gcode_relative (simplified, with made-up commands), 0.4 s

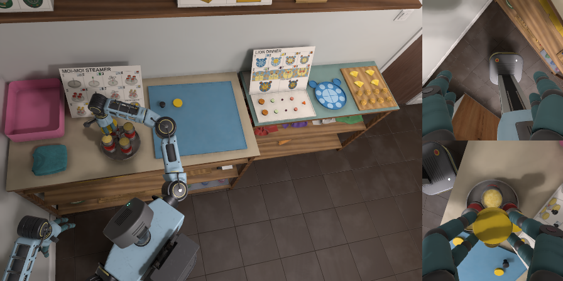R 546 -317 254, 0 0 -100, 96 -29 0, 43, tips 19 -29 131, 19 30 131, -19 30 131, -19 -29 131. L 328 179 348, 0 0 -100, 0 -100 0, 112, tips 19 66 131, 19 -66 131, -19 -66 131, -19 66 131. Base. Camera -115 73 1607, 14 -43 -89, -82 -55 14

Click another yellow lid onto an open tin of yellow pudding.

T1 G91 G1 X3.4 Y14.6 Z-46.4 A0.0 B0.0 C0.0 S26.1
T1 M100 (thumb) 0.5 11.2 -3.9
T1 M100 (index) 0.0 -16.2 -6.1
T1 M100 (middle) 0.0 -15.7 -6.4
T1 M100 (ring) 0.0 17.5 -6.5
T2 G91 G1 X0.3 Y0.3 Z-0.1
